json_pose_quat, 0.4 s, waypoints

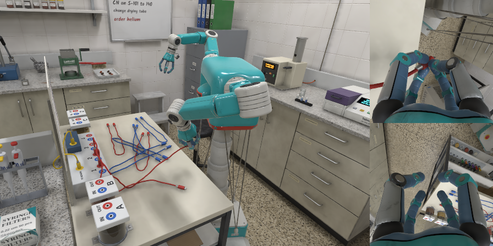R 330 -443 245, 29 0 -96, 1 100 0, 34, tips 0 -24 124, 24 0 123, 0 24 123, -24 0 123. L 228 329 118, -34 -35 -87, -4 -92 38, 3, tips 0 2 119, 14 0 120, 0 -14 121, -6 0 121. Base. Camera 366 1202 649, -10 -89 -44, -99 10 4
{"right": {"position": [0.330, -0.443, 0.245], "rotation": [0.148, 0.004, 0.989, 0.001], "gripper": 0.034, "thumb": [0.000, -0.024, 0.124], "index": [0.024, 0.000, 0.123], "middle": [0.000, 0.024, 0.123], "ring": [-0.024, 0.000, 0.123]}, "left": {"position": [0.228, 0.329, 0.118], "rotation": [0.189, 0.966, -0.053, -0.167], "gripper": 0.003, "thumb": [0.000, 0.002, 0.119], "index": [0.014, 0.000, 0.120], "middle": [0.000, -0.014, 0.121], "ring": [-0.006, 0.000, 0.121]}, "base": [0.000, 0.000, 0.000]}

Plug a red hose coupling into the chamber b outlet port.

{"right": {"index": [0.024, 0.000, 0.124], "ring": [-0.024, 0.000, 0.124]}, "left": {"position": [0.265, 0.353, 0.160], "rotation": [0.098, 0.990, -0.097, -0.042], "gripper": 0.000, "thumb": [0.000, -0.018, 0.103], "index": [-0.016, 0.000, 0.096], "middle": [0.000, 0.017, 0.096], "ring": [0.026, 0.000, 0.090]}}
